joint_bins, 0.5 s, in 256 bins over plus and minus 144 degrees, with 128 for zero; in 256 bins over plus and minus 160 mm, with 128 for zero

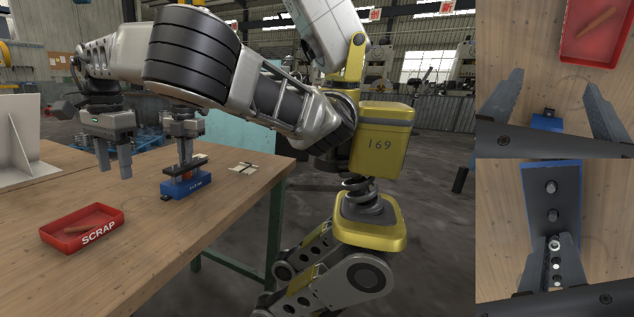R joints 104 -16 -96 57 -73 88 -20, 425 152 946, 0 1 -100, -100 -5 0, 12. L joints -42 118 47 94 110 -90 -73, 433 382 991, 0 0 -100, 99 -12 0, 64. Torso joints 338. Base. Camera 4 704 1181, 39 -86 -32, -91 -42 2

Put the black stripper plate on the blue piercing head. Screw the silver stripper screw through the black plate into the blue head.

131 128 123 128 134 125 182 0 128 128 128 128 128 128 128 148 128 128 128 128
